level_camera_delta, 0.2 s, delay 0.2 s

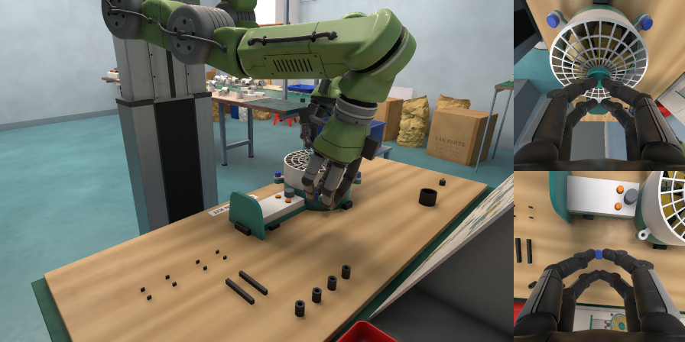R 113 251 507, -19 97 18, 66 -1 75, 7, tips 18 -12 146, 18 11 146, -18 5 145, -18 -5 145. L 131 210 686, -31 91 -28, 67 0 -74, 4, tips 19 10 146, 18 -10 147, -18 -10 146, -18 10 147. Base. Camera 351, -1 37 93, 100 2 0

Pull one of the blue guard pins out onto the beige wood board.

R485505469500415500493t500520490i500471484m500475485r500525485 L500506501500500501499t500500500i500500501m500500500r500500500 B500500500
